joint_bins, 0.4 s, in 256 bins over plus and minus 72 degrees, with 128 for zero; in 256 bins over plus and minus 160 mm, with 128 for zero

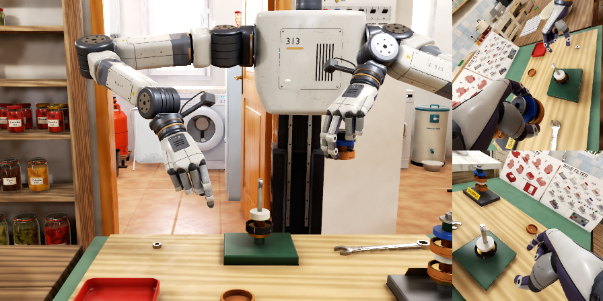R joints 74 77 -95 120 72 -34 35, 460 -245 143, -12 29 -95, 95 32 -2, 38, tips 15 11 124, 15 83 125, 7 43 74, -10 40 67, -21 39 59. L joints 62 37 -66 133 51 -83 45, 418 32 233, 0 -1 -100, -76 65 -1, 51, tips 14 -13 125, 24 -79 126, 6 -79 126, -10 -43 56, -22 -42 51. Torso joints 728. Base. Camera 1378 -158 423, -98 -5 -20, -5 100 0

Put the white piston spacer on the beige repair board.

125 117 130 128 129 131 132 100 128 128 128 128 128 128 128 128 128 128 128 128 128 128 128 123 150 136 135 138 138 118 97 128 128 128 128 128 128 128 128 128 128 128 128 128 128 128 128 128 128 128
